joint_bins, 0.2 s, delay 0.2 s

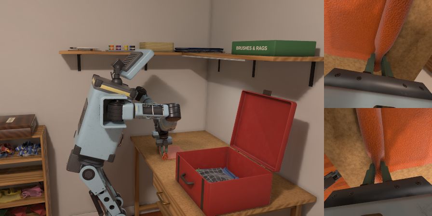R joints 107 1 -121 91 -98 60 5, 408 30 31, 6 0 -100, 100 -1 6, 18. L joints 108 41 -123 109 73 -58 -16, 426 209 30, 5 -1 -100, -100 0 -5, 18. Torso joints 465. Base. Camera -142 -1782 767, 27 94 -21, 96 -28 2

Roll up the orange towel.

130 129 129 135 126 129 134 39 129 131 128 135 125 126 133 40 128 128 128 128
